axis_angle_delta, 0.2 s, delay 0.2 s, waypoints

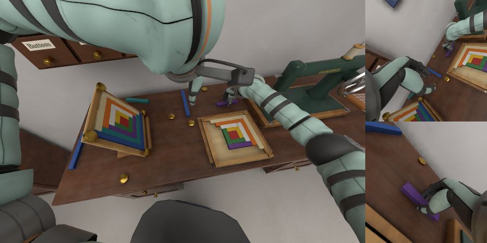R 713 -109 17, 0 0 -100, 92 39 0, 18, tips 13 24 105, 20 55 106, 6 54 106. L 430 43 303, 0 0 -100, -100 0 0, 26, tips 12 -20 104, 20 -58 105, 5 -59 106. Base. Head 11 41. Camera 207 17 513, 56 15 -82, 19 -98 -5

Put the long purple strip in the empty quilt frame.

right position: 0.0 0.0 0.0; rotation: 0.06 0.09 0.99 0.9; gripper: 0.1; thumb: 0.1 1.2 -0.4; index: -0.1 -0.6 -0.2; middle: -0.1 -0.5 -0.3
left position: 0.0 0.0 0.0; rotation: 0.19 0.11 -0.98 0.9; gripper: 2.6; thumb: 0.0 0.0 0.0; index: 0.0 0.0 0.0; middle: 0.0 0.0 0.0
base: 0.0 -0.1 0.0
head: 0.2 0.0
